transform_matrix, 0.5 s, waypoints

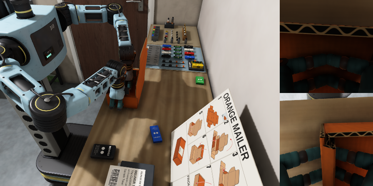R 424 -81 4, -3 5 -100, 5 100 5, 10, tips 19 -12 106, 19 14 104, -19 15 107, -19 -10 102. L 437 66 -8, -2 0 -100, -1 100 0, 0, tips 19 5 106, 19 -4 106, -19 -4 106, -19 5 105. Base. Camera 613 -686 634, -11 74 -66, 99 14 0
right matrix: -0.998 0.046 -0.033 0.424 0.044 0.998 0.051 -0.081 0.035 0.050 -0.998 0.004; gripper: 0.010; thumb: 0.019 -0.012 0.106; index: 0.019 0.014 0.104; middle: -0.019 0.015 0.107; ring: -0.019 -0.010 0.102
left matrix: -1.000 -0.012 -0.018 0.437 -0.012 1.000 -0.003 0.066 0.018 -0.003 -1.000 -0.008; gripper: 0.000; thumb: 0.019 0.005 0.106; index: 0.019 -0.004 0.106; middle: -0.019 -0.004 0.106; ring: -0.019 0.005 0.105
base: 0.000 0.000 0.000

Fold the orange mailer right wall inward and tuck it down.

right matrix: -0.999 0.033 -0.043 0.425 0.036 0.996 -0.081 -0.084 0.040 -0.083 -0.996 -0.004; gripper: 0.015; thumb: 0.019 -0.014 0.105; index: 0.019 0.016 0.105; middle: -0.019 0.018 0.109; ring: -0.019 -0.014 0.107
left matrix: -1.000 -0.012 -0.026 0.437 -0.012 1.000 -0.001 0.067 0.026 -0.001 -1.000 -0.016; thumb: 0.019 -0.003 0.101; index: 0.019 0.009 0.097; middle: -0.019 0.007 0.097; ring: -0.019 -0.007 0.097
